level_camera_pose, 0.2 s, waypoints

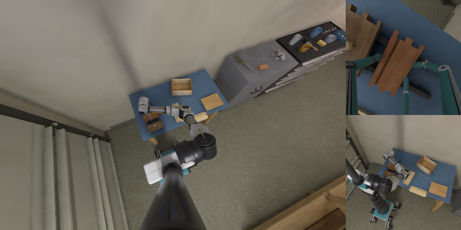R -257 1175 459, -2 100 0, -38 0 92, 74, tips 0 -70 198, 24 21 197, -21 21 197. Base. Camera 1223, 0 93 36, 100 0 0
R436794365498600500462500592074t500500500i500500500m500500500 B500500500

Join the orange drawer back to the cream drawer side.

R440785366478598498463494593059t500535499i503479498m498474496
